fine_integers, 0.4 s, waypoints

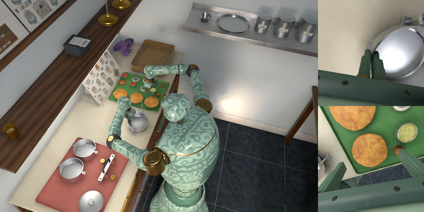R 557 -303 117, 1 0 -100, 25 -97 1, 110. L 550 -52 52, 5 -19 -98, -96 -28 1, 5. Base. Camera -304 800 1556, 38 -54 -75, -79 -61 4
55739,-30314,11714,31121,3928,136,11000,55007,-5192,5184,24022,-18080,2327,467,0,0,0

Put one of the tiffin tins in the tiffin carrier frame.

55705,-30295,11782,31118,3929,146,11000,55076,-5162,5509,24426,-18589,1619,0,15,-2,-1
